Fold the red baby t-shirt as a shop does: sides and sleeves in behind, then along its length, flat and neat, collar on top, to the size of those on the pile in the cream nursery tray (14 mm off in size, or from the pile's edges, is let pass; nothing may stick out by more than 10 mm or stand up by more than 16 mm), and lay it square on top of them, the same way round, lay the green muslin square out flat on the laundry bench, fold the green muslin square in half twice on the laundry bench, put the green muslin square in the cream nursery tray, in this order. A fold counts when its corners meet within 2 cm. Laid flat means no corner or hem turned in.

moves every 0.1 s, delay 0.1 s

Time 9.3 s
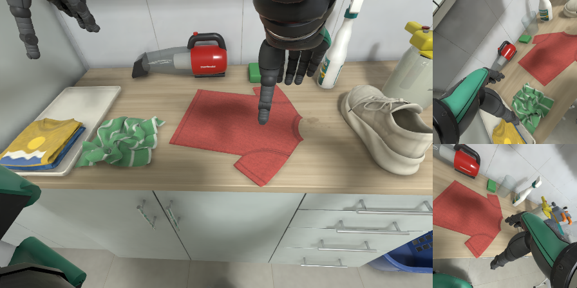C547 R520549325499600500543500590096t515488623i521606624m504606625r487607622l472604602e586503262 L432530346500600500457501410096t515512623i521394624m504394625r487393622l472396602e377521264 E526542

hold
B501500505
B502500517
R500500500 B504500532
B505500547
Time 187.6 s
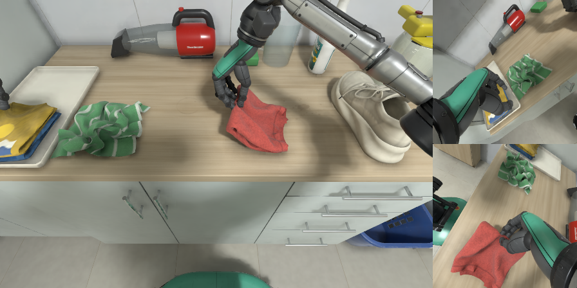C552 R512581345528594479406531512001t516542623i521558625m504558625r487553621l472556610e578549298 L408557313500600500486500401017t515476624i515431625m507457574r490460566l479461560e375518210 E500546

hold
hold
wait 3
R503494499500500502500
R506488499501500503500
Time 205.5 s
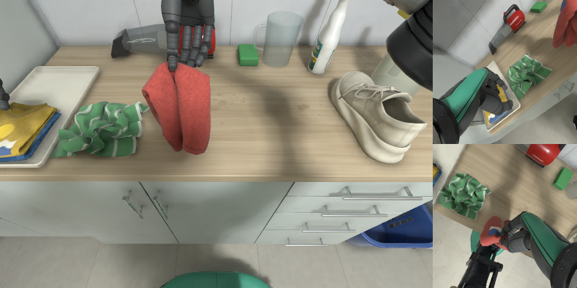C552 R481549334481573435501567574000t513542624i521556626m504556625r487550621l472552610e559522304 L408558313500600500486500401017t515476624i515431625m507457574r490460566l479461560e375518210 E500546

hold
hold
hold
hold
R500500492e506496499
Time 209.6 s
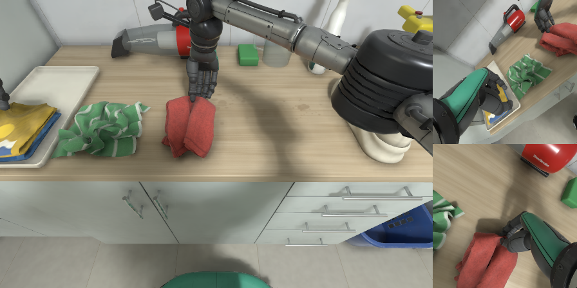C552 R483591363482584449501552585000t514542624i521556626m503555625r487549621l472551610e550538304 L408558313500600500486500401017t515476624i515431625m507457574r490460566l479461560e375518210 E500546

R500506513506500500500
R500505512506500500500
R500504511506501500500
R500504510505501500500
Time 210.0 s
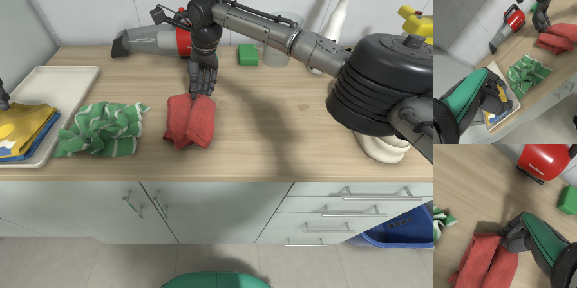C552 R483594369482588456501544590000t514542624i521556626m503555625r487549621l472551610e549539304 L408558313500600500486500401017t515476624i515431625m507457574r490460566l479461560e375518210 E500546

R500504510505500500500t502510497
R500503509505500500500
R500502508504500500500
R500502507504500500500
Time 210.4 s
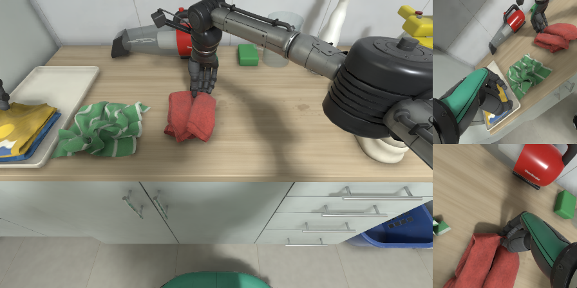C552 R483596374482591463502538593000t514542624i521556626m503555625r487549621l472551610e548539304 L408558313500600500486500401017t515476624i515431625m507457574r490460566l479461560e375518210 E500546

R500502506504500500500
R500501504
hold
Ri499491497
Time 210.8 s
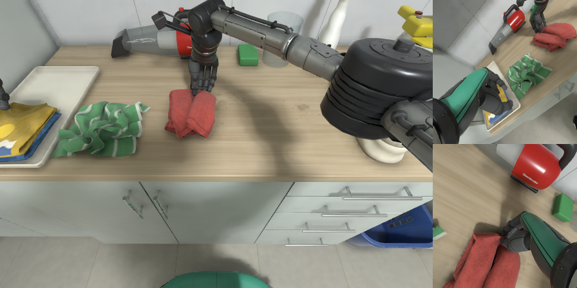C552 R483597376482593467502534594000t514542624i521556626m503555625r487549621l472551610e547540304 L408558313500600500486500401017t515476624i515431625m507457574r490460566l479461560e375518210 E500546

hold
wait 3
R500500501502500500500
R500500501504500500500t502507498i499494498m501497499r500502500l500502500
R501500501505500500500t502500500i500498499m501500500r500506500l500505500
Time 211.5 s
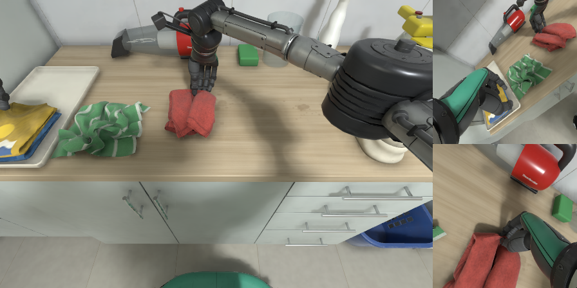C552 R483597376482593468502532595000t514542624i521556626m503555625r487549621l472551610e547540304 L408558313500600500486500401017t515476624i515431625m507457574r490460566l479461560e375518210 E500546

R501500502506500500500t501495500i500500499m501501500r500507500l500507500
R501500503506500500500t501492500i500502499m500503499r500508500l500509500
R500500502506500500500t501495500i500501499m500501499r500504500l500504500e509496501
R500500502507500500500t501493500i500505500m500505500r500505500l500506500
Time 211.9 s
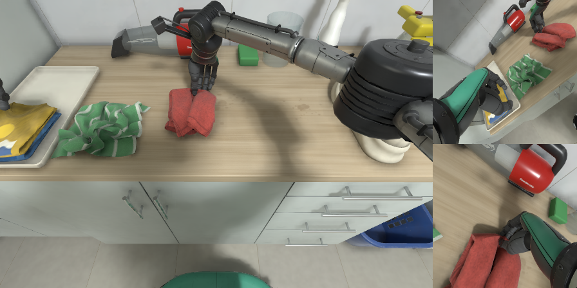C552 R483597378482596477502524597006t515536624i521557625m504557625r487557621l472559609e551540304 L408558313500600500486500401017t515476624i515431625m507457574r490460566l479461560e375518210 E500546

R500499502507500500500t500497500i500503500m500503500
R500498502505500500500t500496500i500505500m500505500r500505500l500505500
R500499501504500500500i500503500m500503500
R500499502503500500500t500496500i500504500m500504500r500505500l500504500
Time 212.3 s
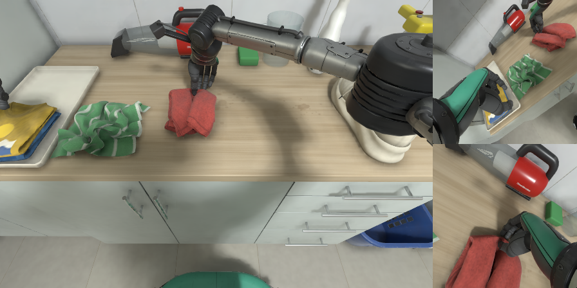C552 R483597379482597485502515599015t515532624i521562625m504562625r487562621l472564610e555538304 L408557313500600500486500401017t515476624i515431625m507457574r490460566l479461560e375518210 E500546

R500499502503500500500
R500497501503500500500t500496500i500504500m500504500r500504500l501504500
R501495501
R500490501t500498500i500503500m500503500r500502500l500503500
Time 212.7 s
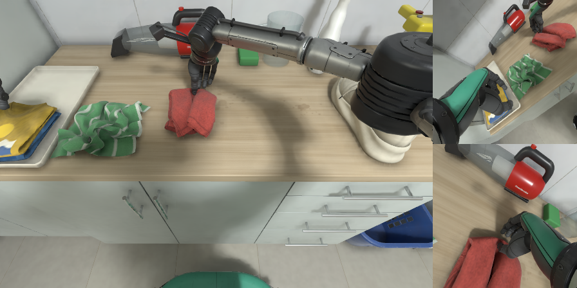C553 R483596380482598490502511599023t515528624i521566625m504566625r487567621l472568610e556538304 L408557313500600500486500401017t515476624i515431625m507457574r490460566l479461560e375518210 E500546

R500486501t500498500i500502500m500502500r500502500
R500483500l500502500
R501483500501499500500
R504484498503497500500
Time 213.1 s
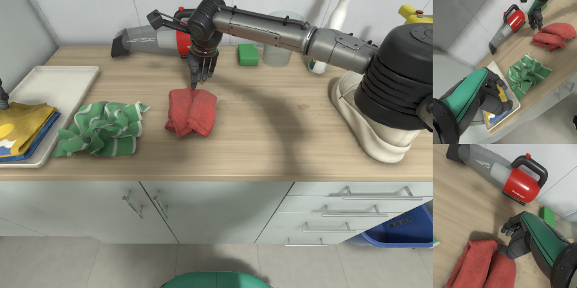C552 R483590380482598490501510599027t515526624i521568625m504568625r487569621l472571610e557536304 L408557313500600500486500401017t515476624i515431625m507457574r490460566l479461560e375518210 E500546

R508485495504495500500
R514485492504495501500
R518485489504495501500
R523485486504495500500e535491493
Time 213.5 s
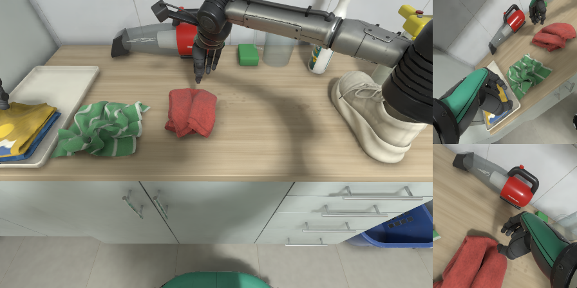C553 R488583378482598495495504600028t515526624i521568625m504568625r487569621l473571610e565534304 L408557313500600500486500401017t515476624i515431625m507457574r490460566l479461560e375518210 E500546

R526486484503495500500e536491491
R528487483503495501500e538494488
R530488482503496501500e539496485
R531487481503496500500
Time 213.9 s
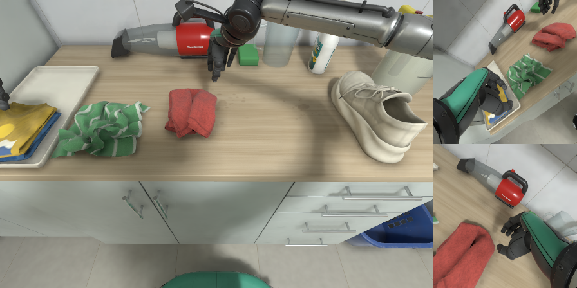C552 R499577371482598500488498599028t515526624i521568625m504568625r487569621l473571610e581531300 L408558313500600500486500401017t515476624i515431625m507457574r490460566l479461560e375518210 E500546

R531488481502496500500
R530489482502496500500
R529490483502496500500
R527491484501497500500
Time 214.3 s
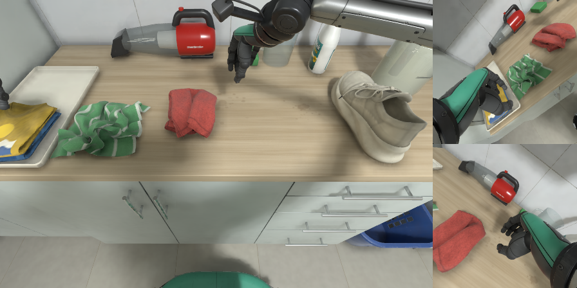C552 R512572363482598504482493598028t515525624i521568625m504568625r487569621l473571610e596529292 L408557313500600500486500401017t515476624i515431625m507457574r490460566l479461560e375518210 E500546

R523492486501498500500
R514495492501498500500
hold
R500501500499500500500
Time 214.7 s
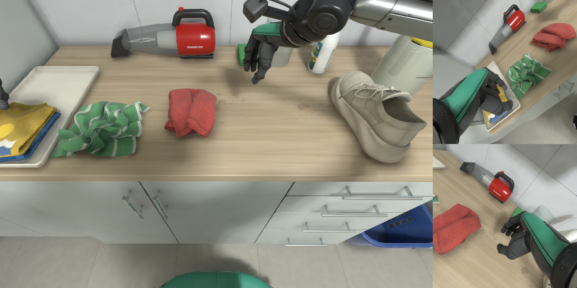C552 R520569358481598505479491597028t515525624i521568625m504568625r487569621l473571610e606529284 L408557313500600500486500401017t515476624i515431625m507457574r490460566l479461560e375518210 E500546

hold
R500500500
Rt500496501i499506501m500497498r500499500
Rt500484502i498518502m500484487r501489495l501494498
Rt500472501i496527501m501476469r502474476l505477488
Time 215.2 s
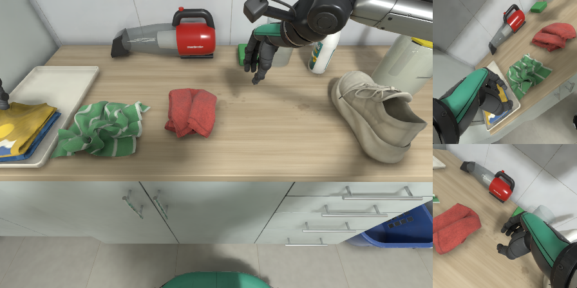C552 R520570358481598505479492597029t515525624i521569625m504568625r487569621l473571610e606529284 L408557313500600500486500401017t515476624i515431625m507457574r490460566l479461560e375518210 E500546

Rt500468498i495527498m502479460r503472455l507468469
Rt500476497i496520497m502492468r502483456l504477459
Ri498511497m501499480l501491464
Rl500499483
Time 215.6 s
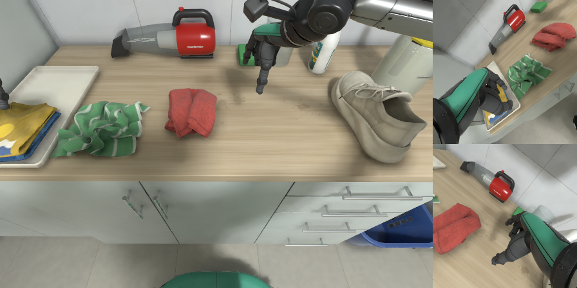C552 R520570358481598505479492597065t515492624i516601625m506543584r490539579l479539580e606529284 L408557313500600500486500401017t515476624i515431625m507457574r490460566l479461560e375518210 E500546

Rm500500495r500501495l501499494
Rr500501496l501500497
Rl500501497
Rl500500499
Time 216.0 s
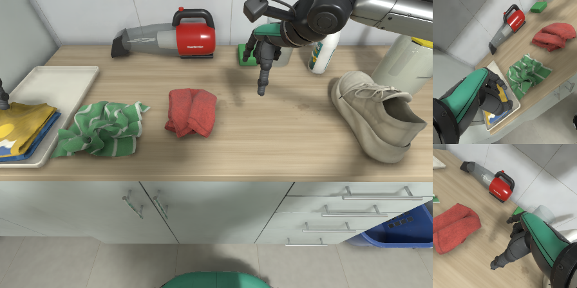C552 R520570358481598505479492597072t515487623i516606624m506544574r490540568l479538562e606529284 L408557313500600500486500401017t515476624i515431625m507457574r490460566l479461560e375518210 E500546

Rl500500499
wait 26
Rt500503501i499495502 L501499501
R498501502499500501500t501502501i500498501 L505500505
R496503505498501503500t501505501i500496501 L509501509499500501500
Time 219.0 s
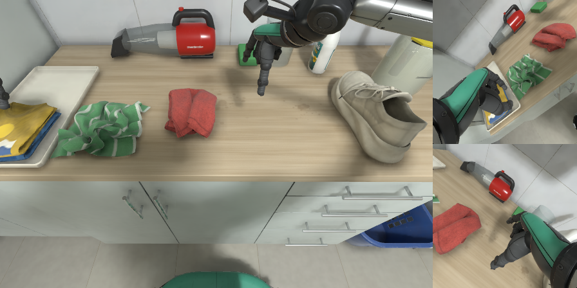C552 R520570359481598504479492597070t515489623i515604624m506544574r490540566l479539559e606529284 L408557313500600500486500401017t515476624i515431625m507457574r490460566l479461560e375518210 E500546

R495504506497501504500t500503501e497499503 L512501513
R495504507497501505500i500497501 L514501515499500501500
R494504507496501505500t500503501i500497501 L516502516499500501500
R493505507496501505500t500505501i500492501m500500499r500500499 L517503516499500501500
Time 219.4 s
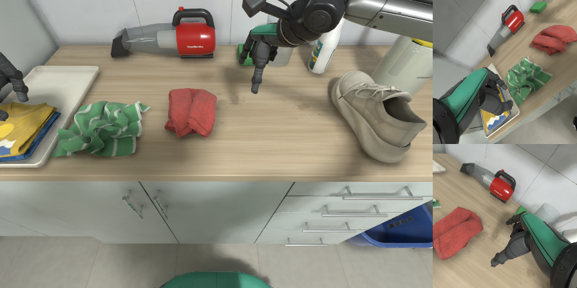C553 R518571361475597500481495598065t515492624i515601625m506544574r490540566l479539559e604529285 L414558319499600498486498401017t515476624i515431625m507457574r490460566l479461560e373521220 E500546

R493505508496501505500t500501500i500498500m500499500 L518503518499500501500
R493506508496502506500t500505499i500498499 L520504519499500501500
R493507508495502506500t500508499i500498499m500500501 L521505521499500502500
R493506507495501507500t500510500i500494500 L522506522499500502500
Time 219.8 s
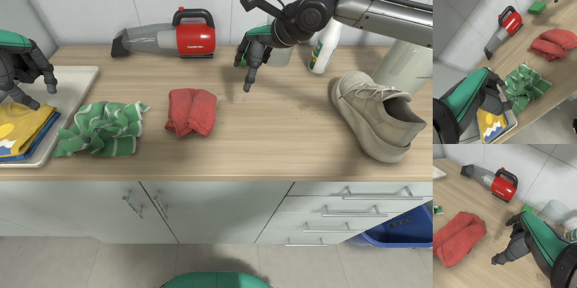C552 R514574364467594494483500599056t515498625i515595626m506543574r490540566l479539559e601532288 L422560327497600496486496401017t515476624i515431625m507457574r490460566l479461560e371528235 E500546

R492506507495502507500t500505500i500495500 L523506522498500501500
R492507507495502507500t500506500i500492500 L523506522498500502500e512517541
R492507507495501507500t500503500i500490500 L524507523499500502500
R492507506495502507500t500506500i500494500 L525508524499500502500
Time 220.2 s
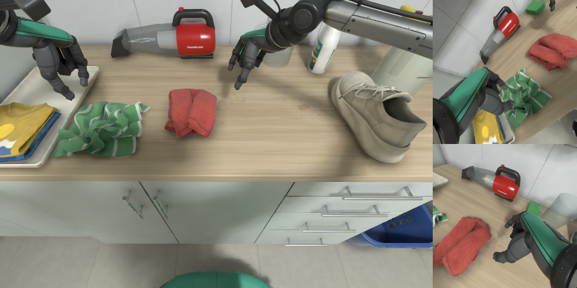C552 R510577367457590487485507599044t515506625i515587625m506544575r490540566l479539559e598535290 L432563337495600493486492401017t515476624i515431625m507457574r490460566l479461560e375537254 E500546

R491507505495502506500i500495500 L526510525499500501500
R491507504496501505500t500506500i500495500 L527511527499500501500
R491507504497501504500t500503500 L529512529499501501500
R492506504498501503500t500503500i500496500 L530514531498501500500
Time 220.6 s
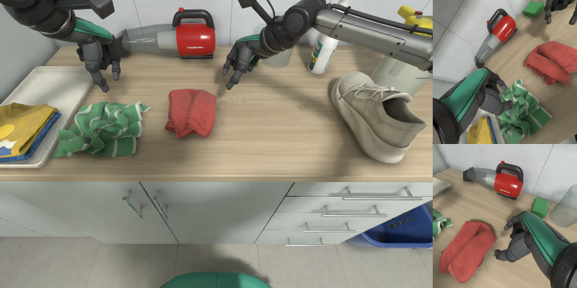C552 R506580369450584482486512598034t515512625i515579625m506544575r490540566l479539559e595538292 L443568349493599490486489402017t515476624i515431625m507457574r490460566l479461560e384543271 E500546

R492506504498500503500t500503500 L531517532498501500500
R492507504497500503500t500504500i500497500 L531518531
R492507504497501503500t500504500 L530518529499501500500
R492506503498501503500t500504500i500497500 L527518527e529501522
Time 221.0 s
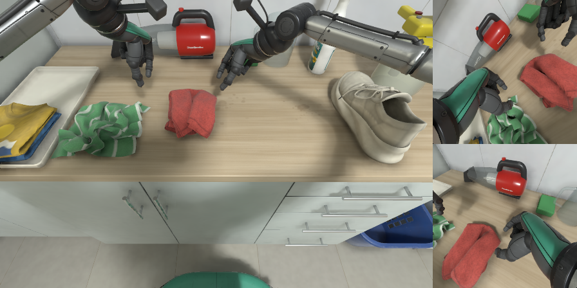C552 R502583371446581479486516598029t515516625i515576625m506544575r490540566l479539559e591540294 L457575362492599487484486402017t515476624i515431625m507457574r490460566l479461560e397548285 E500546

R493505503498501503500i500497500 L524516524499500500500
R492505503498501503500t500508499i500491499m500500498r500501499l500500499 L521515520499500500500
R493505503498501503500t500501500i500499500m500500499r500500501l500500501 L518513515500501500500
R494505502498500503500t500507499i500494499m500500499r500500499l500500499 L514511510500501500500
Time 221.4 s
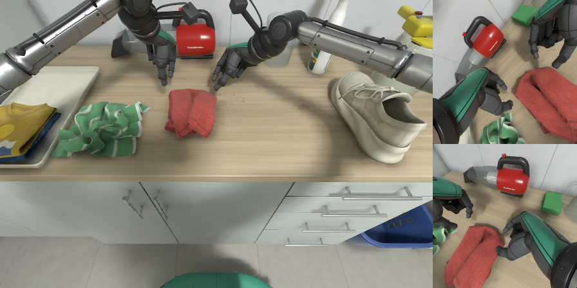C552 R499586373442578477487519597020t515521624i516570625m506544574r490540565l479539559e588543296 L467582372492598484484482403017t515476624i515431625m507457574r490460566l479461560e410548294 E500546

R494505502498500503500t499500500i500502500m500500501r500500501l500500501 L511509505
R495505502498501503500t500501500i499500500 L509507502500500500500
R495504501498501502500 L506506500
R496503501498500502500i500501500 L505505500
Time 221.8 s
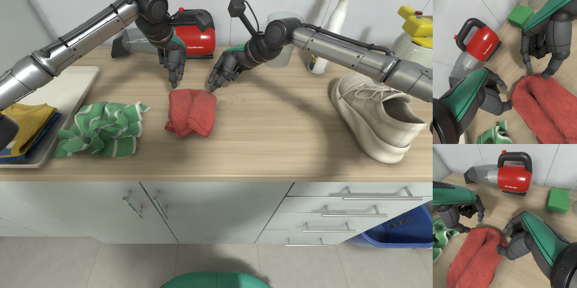C552 R496588373438574475486521597019t515523624i515570625m506544574r490540566l479539560e585545296 L472586374491598483483482403017t515476624i515431625m507457574r490460566l479461560e416549296 E500546

R497503502499500502500t500505499i500496499r500500499l500500499 L504504499
R497503501499500502500t500501500i500499500r499500500l501500500 L503503499
Rt500505499i500495499m500500499r500500499l500500499 L502502499
R499500500t501510498i502490498m500500497r500500497l501500498
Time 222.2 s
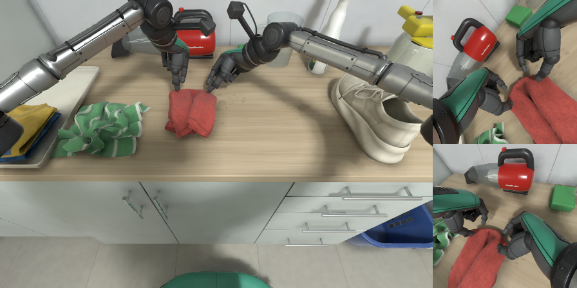C552 R495589374436572473486523596016t515525624i515569625m506544574r490540566l479539559e584546297 L473588374492598483483482403017t515476624i515431625m507457574r490460566l479461560e417550296 E500546

Rt500498501i500501501m500500501r501500500l500500501
Rm500500501r500500501l500500501
Ri498508501m500500502
R500502499i499503500 L500501500
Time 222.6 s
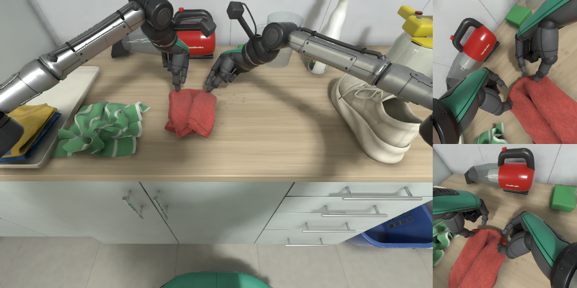C552 R495589374436572473486523596016t515525625i515569626m506543574r490540566l479539560e583547297 L473588374492598483483482403017t515476624i515431625m507457574r490460566l479461560e417550296 E500546

R500505499 L500503500
R499507500t500498499i500501500 L500505500
R499506500t500498500i500501500 L500506500
R499506500 L499506500
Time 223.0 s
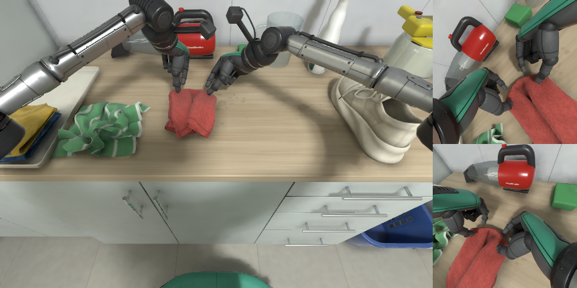C552 R494591374436572473485523596019t515523624i515571625m506543574r490540566l478539560e583548297 L473590374491598483483482403017t515476624i515431625m507457574r490460566l479461560e417551296 E500546

R500506500 L499506500
R500506500 L500506500
R501505500e500498501 L500505500
R501504499e500497502 L500504500
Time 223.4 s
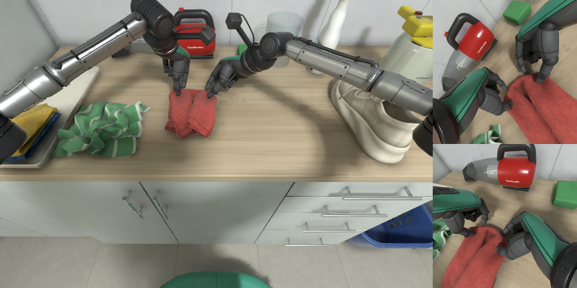C552 R494594374436572473485523596021t515522625i515571625m506543574r490540566l478539560e582549297 L473593374492598483483482403017t515476624i515431625m507457574r490460566l479461560e417552296 E500546

R500502500 L499504500
hold
hold
hold
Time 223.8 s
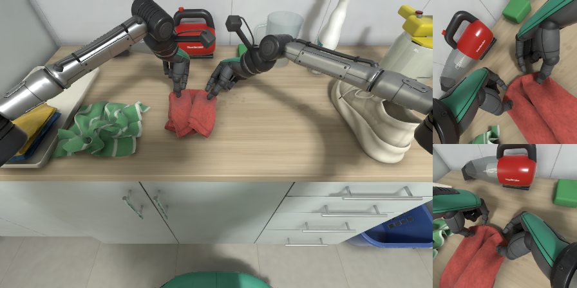C552 R494595374436572473486523596021t515522625i515571625m506543574r490540566l478539560e582548297 L473594374491598483483482403017t515476624i515431625m507457574r490460566l479461560e417553296 E500546

R500501500 L501501500
R500502500 L500503500
R500503499 L500504500
R500503499 L500504500
R500504500 L500505499
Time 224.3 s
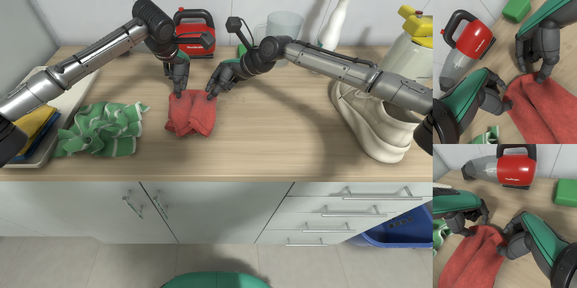C552 R494596374436572473486523596021t515522625i515571625m506543574r490540566l478539560e582549297 L473595374491598483483482403017t515476624i515431625m507457574r490460566l479461560e417553295 E500546

R500504500 L500505499
R500503499 L500504500
R500503499 L500503500
Rt500501499
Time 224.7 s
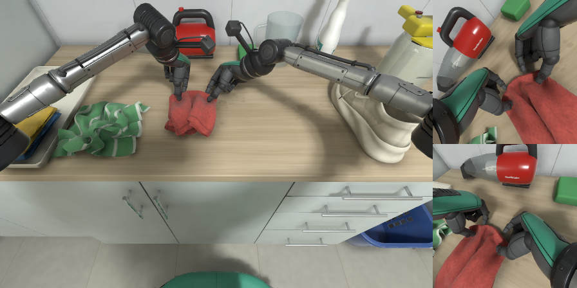C552 R494597374436572473486523596021t515521625i515571625m506543574r490540566l478539560e582549297 L473597374492598483483482403017t515476624i515431625m507457574r490460566l479461560e417554295 E500546

hold
R500502500
hold
Ri499501500
Rt499500500
Ri499502500 Lt501501500
Rt499502500i499500500 Lt501499500i500501500
R500501499498500499500t500503500i500498500 L500501499498500500500t500499500
R501501499497500499500t501508499i501492499m500500497r500500498l501501498 L500501499496500501500t500495499i500505499
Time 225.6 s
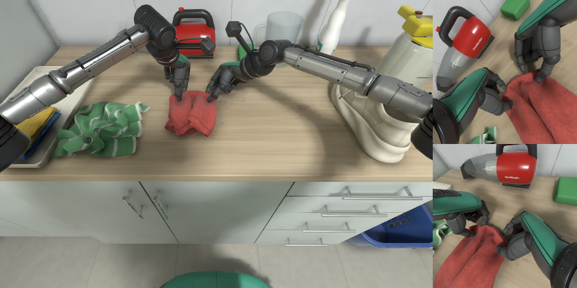C552 R494598374436572473485523596020t515522624i515571625m506543574r490540566l478539560e582550297 L473598374491598483483482403017t515476624i515431625m507457574r490460566l479461560e417554295 E500546

R501501499496500499500t501515497i502485497r500500497l501500497 L500500499496500501500t500488497i501512497m500500497r500500497l500499498
R500501498496500500500t501515496i502485496m500500497r500500497l501500497 L500500499496500501500t501481495i502518495l501500497
R500499498497500500500t501514496i502487496m500500497r500500497l501500497 L500500499497500500500t502481494i503517494m500500497r500500497
R500500498497500499500t500507499i500495499m500500497r500500497 L500500499497500500500i502512496m500500497r500500497l501500497
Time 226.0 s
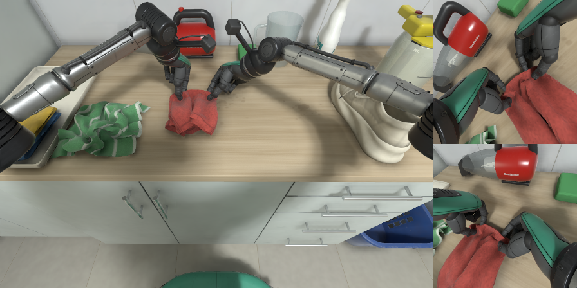C552 R495598373437571470486528595001t516534622i517558623m507543571r490540563l479539557e581549297 L473598374490597477484476404001t515465622i516442623m507457572r490460564l479461558e419554296 E500546

R500500499496500499500i500497500m500500497l500500498 L500500498497500501500t501489497i501510497m500500497r500500497
R500500499495500499500t500506499i500496499m500500497r500500497l500500498 L500500499496500501500m500500497r500500497l500500498
R500500499495500499500t500507498i501493498m500500497l500500498 L499500499496500501500t501488496i502511496m500500497r500500497l500500498
R500500498495500499500t500508498i501492498m500500497r500501497l500501498 L500500499496500501500t501487495i502513495m500500497l500500498
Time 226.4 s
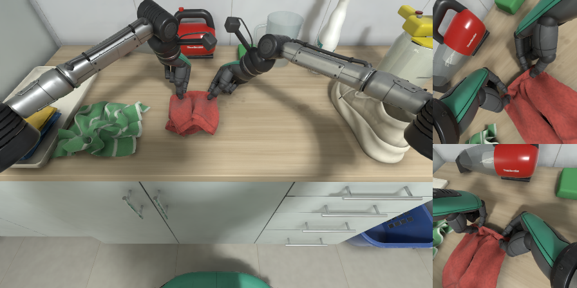C552 R495598373437570466486533593000t516538622i517555623m507544568r490540560l479539555e579549298 L473598373490596472484471406000t516461622i517445623m507457568r490460561l479461555e421553297 E500546

R500500498494500499500t500509497m500500497l500501498 L500500499495500501500t501488496i502512496m500500497r500499497l500499498
R501500499493500499500t500511497i501491497 L499500499494500501500m500500497l500499498
R501500499493500499500t501512496i502489496m500501498r499501499l500501499 L499500499494500501500t502486495i503514495m500499498
R500500499492500499500l500501499 L500500499494500501500t502484494i503514494m500499498r499499499l500499499
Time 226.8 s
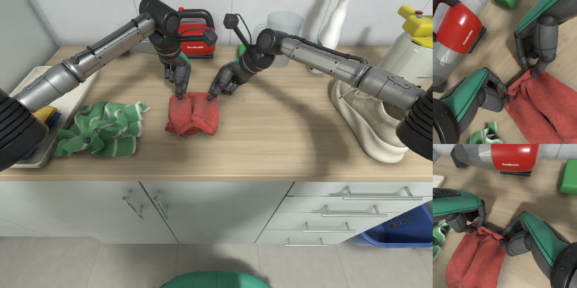C552 R495598372438567459487542590000t516538622i517554623m507544564r490541557l479540552e576548299 L473598372489593465484464408000t515461622i517446623m507457565r490460558l479460552e424552299 E500546

R500500499491500498500t501513495i502488495m500501499r500501499 L500501500493500502500i502515494
R499500499491500498500t501514495i502487495r500501499l500501499 L500500500492500502500m500499499l500499499
R500500499494500499500 L500500499495500501500r500499499
Rt501515495r500501499 L500500499
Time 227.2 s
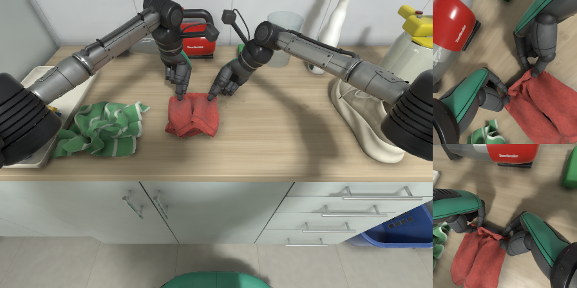C552 R495598371440563451488554583000t516538623i517554623m507545563r490542556l478542551e571548301 L473598372487588455485454413000t515461623i516446624m507455563r490459557l478459551e430549301 E500546

Rt501516494i502486494 Lt502484494i503514494r500498499
hold
Rt501517493i501484493 Lt502483494i503515494
Li502516493
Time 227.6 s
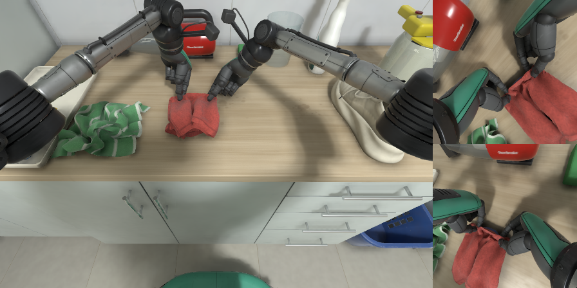C552 R495598371440562450488555582000t516538623i518554624m507545563r490543556l478542551e570548301 L473598372487588454485452413000t516461623i518446624m507455563r490457556l478459551e431549301 E500546

Lt501482493
Rt502518493 Li500517492
hold
hold
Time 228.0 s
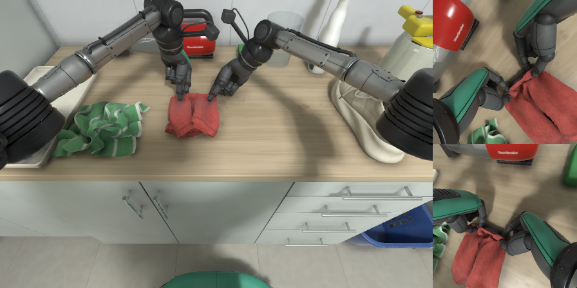C552 R495598371440562450488555582000t515538623i516554624m507545563r490543556l478542551e570548301 L473598372487588454485452413000t516460623i523447624m507455563r490457556l478459551e431549301 E500546

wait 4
R501498500 L499498500501500500500
R501496500501500500500 L499496499503500500500
R501493500503500501500 L498493498504500500500
R502492499503500501500 L497492498504500500500
